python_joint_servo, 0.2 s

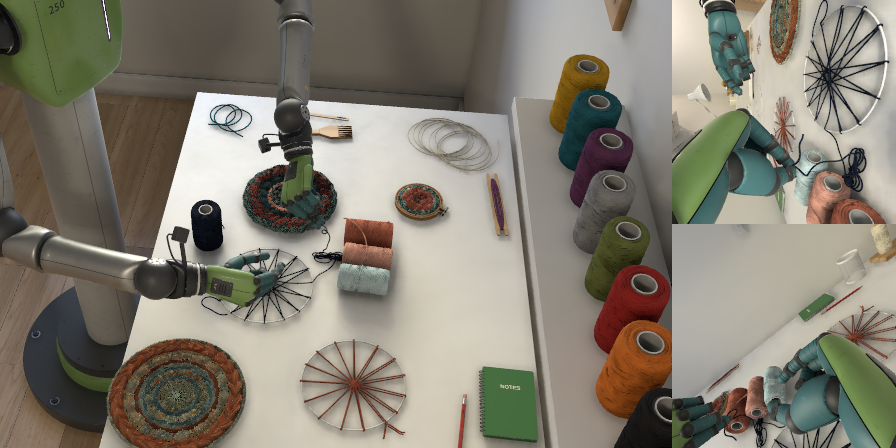R joints 17 18 -15 84 81 -37 18, 619 -88 155, 12 95 -28, 99 -12 1, 11, tips 14 28 125, 15 66 126, 6 43 74, -10 40 66, -21 39 60. L joints 66 40 -95 94 33 -21 -14, 614 83 112, 69 4 -73, -8 100 -1, 0, tips 15 -42 124, 17 -51 126, 7 -45 63, -10 -43 56, -22 -42 51. Camera 1244 -955 1408, -34 59 -73, 85 53 4
right.servo_j([0.299, 0.317, -0.265, 1.465, 1.412, -0.648, 0.321])
right.gripper.move(0.011)
right.move_thumb(0.014, 0.028, 0.125)
right.move_index(0.015, 0.066, 0.126)
right.move_middle(0.006, 0.043, 0.074)
right.move_ring(-0.010, 0.040, 0.066)
right.move_little(-0.021, 0.039, 0.060)
left.servo_j([1.150, 0.701, -1.658, 1.649, 0.578, -0.368, -0.244])
left.gripper.move(0.000)
left.move_thumb(0.015, -0.042, 0.124)
left.move_index(0.017, -0.051, 0.126)
left.move_middle(0.007, -0.045, 0.063)
left.move_ring(-0.010, -0.043, 0.056)
left.move_little(-0.022, -0.042, 0.051)

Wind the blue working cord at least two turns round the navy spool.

right.servo_j([0.181, 0.353, -0.205, 1.611, 1.390, -0.588, 0.399])
right.gripper.move(0.012)
right.move_middle(0.006, 0.043, 0.075)
left.servo_j([1.284, 0.723, -1.762, 1.702, 0.712, -0.298, -0.328])
left.move_thumb(0.016, -0.053, 0.120)
left.move_index(0.019, -0.041, 0.121)
left.move_middle(0.007, -0.044, 0.063)
left.move_ring(-0.010, -0.042, 0.056)
left.move_little(-0.021, -0.042, 0.051)
